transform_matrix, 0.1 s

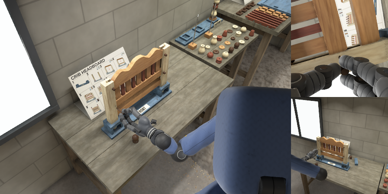R 733 -171 923, 98 19 -7, -13 31 -94, 0, tips 0 -9 177, 15 8 178, -15 12 178. Base. Camera 46 190 1889, 55 -39 -74, -58 -82 1
matrix: 0.160 -0.131 0.978 0.733 -0.931 0.308 0.193 -0.171 -0.327 -0.942 -0.073 0.923; gripper: 0.000; thumb: 0.000 -0.009 0.177; index: 0.015 0.008 0.178; middle: -0.015 0.012 0.178
base: 0.000 0.000 0.000

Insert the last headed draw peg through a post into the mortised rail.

matrix: 0.161 -0.127 0.979 0.734 -0.951 0.245 0.188 -0.171 -0.263 -0.961 -0.081 0.923; thumb: 0.000 -0.006 0.175; index: 0.015 0.007 0.178; middle: -0.015 0.010 0.177
